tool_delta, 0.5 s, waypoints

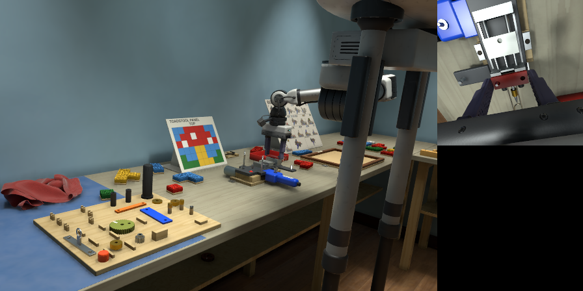R 245 313 1408, 0 100 0, -73 0 68, 57. Base. Camera 397, 1 20 98, 100 -7 0

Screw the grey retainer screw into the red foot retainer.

R501500478500500500507 B500500500
